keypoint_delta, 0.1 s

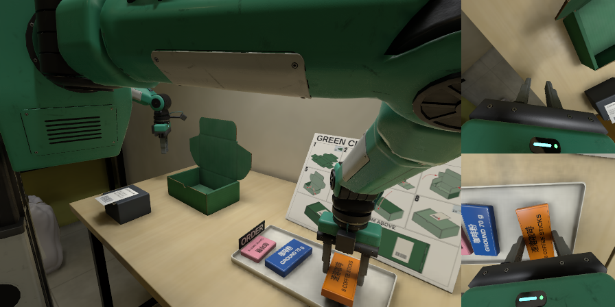R 233 393 452, 0 100 0, 85 0 -53, 57. L -295 289 1090, 0 100 0, 2 0 -100, 30. Base. Camera 436, 0 27 96, 100 1 0

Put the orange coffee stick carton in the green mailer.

R495458506502500497496500504 L499500500501500500501500500 B500500500
